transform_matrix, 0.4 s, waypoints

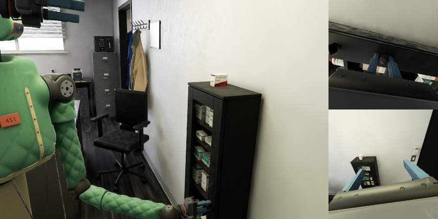R 566 -88 1649, 64 76 -11, 77 -62 15, 110. L 777 467 801, 70 71 0, 0 0 -100, 27. Camera 1036 -561 1591, -42 86 -28, 90 44 1
right matrix: -0.048 0.766 0.641 0.566 0.184 -0.624 0.760 -0.088 0.982 0.154 -0.111 1.649; gripper: 0.110
left matrix: 0.713 -0.001 0.701 0.777 -0.701 0.004 0.713 0.467 -0.003 -1.000 0.002 0.801; gripper: 0.027

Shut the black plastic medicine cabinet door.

right matrix: -0.049 0.766 0.641 0.567 0.185 -0.624 0.759 -0.088 0.982 0.156 -0.111 1.649
left matrix: 0.713 -0.003 0.701 0.763 -0.701 0.003 0.713 0.453 -0.004 -1.000 0.000 0.800; gripper: 0.055
